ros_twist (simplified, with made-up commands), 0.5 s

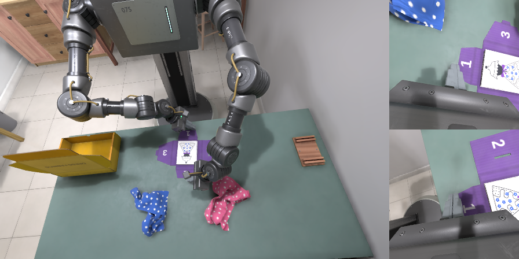R 381 114 16, 3 57 -82, 100 -6 -1, 0. L 641 96 16, -3 -57 -82, -100 6 -1, 0. Camera 819 200 813, -47 -9 -88, 3 99 -11

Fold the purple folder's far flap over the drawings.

right_twist: {linear: {x: -0.011, y: 0.001, z: 0.009}, angular: {x: 0.00, y: 0.00, z: 0.00}}
right_gripper: {position: 0.005}
left_twist: {linear: {x: 0.014, y: -0.001, z: 0.011}, angular: {x: 0.00, y: 0.00, z: 0.00}}
left_gripper: {position: 0.003}
